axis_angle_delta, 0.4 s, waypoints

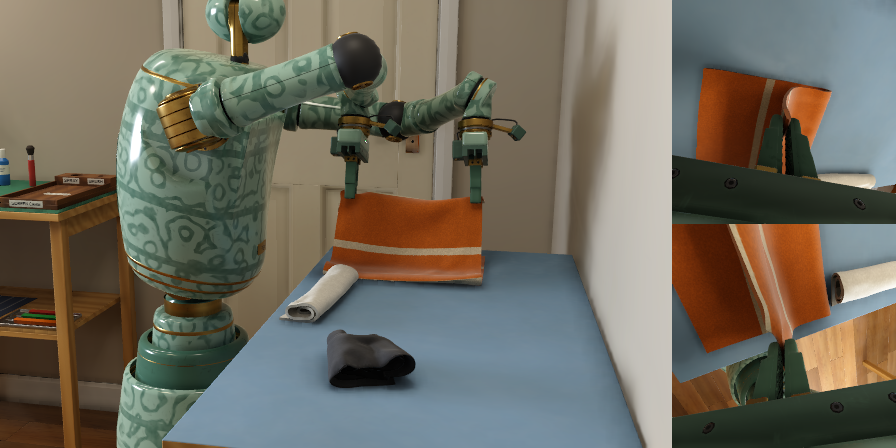R 356 -31 944, 0 -31 -95, -2 -95 31, 4. L 605 -28 944, 5 -30 -95, -2 -95 30, 5. Base. Camera 629 -1610 1217, -18 96 -21, 98 19 1

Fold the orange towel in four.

right position: 0.0 3.9 -5.0; rotation: -0.81 0.46 0.37 0.4; gripper: 0.0
left position: 0.0 2.7 -5.1; rotation: 0.50 0.14 0.86 0.2; gripper: 0.7
base: 0.0 0.0 0.0
